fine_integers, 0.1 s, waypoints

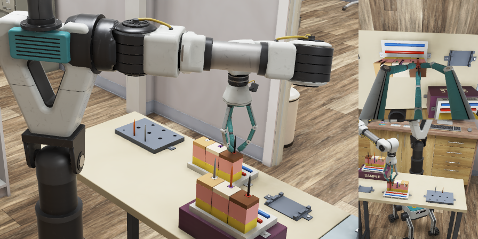R 349 -428 117, -2 -3 -100, -89 -46 3, 16, tips 0 -14 200, 12 8 200, -13 8 200. Base. Camera -1150 -524 902, 89 16 -42, 19 -98 3
34942,-42816,11711,26544,-16151,-43,1640,0,-1446,19962,1224,753,19977,-1295,751,19965,0,0,0

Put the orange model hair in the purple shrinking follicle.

34916,-42793,13575,26547,-16153,-43,1686,0,-1471,19962,1236,769,19979,-1324,752,19963,-19,31,-2
